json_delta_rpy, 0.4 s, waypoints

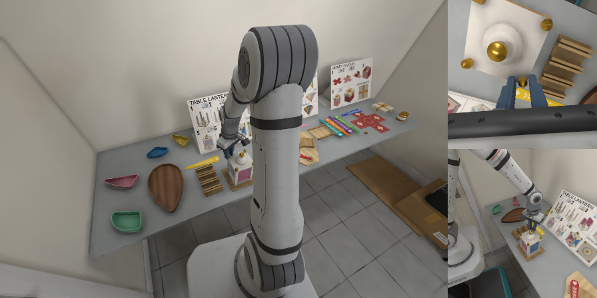R 499 -18 140, 0 0 -100, -56 83 0, 19. Base. Head -14 47. Camera 1 131 736, 66 -17 -73, -24 -97 0

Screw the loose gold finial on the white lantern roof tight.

{"arm": {"position": {"x": 0.1, "y": -0.5, "z": -1.0}, "rotation": {"roll": 0.1, "pitch": 0.0, "yaw": 53.7}}, "base": {"forward": 0.2, "left": 0.0, "turn_left": 0.0}}
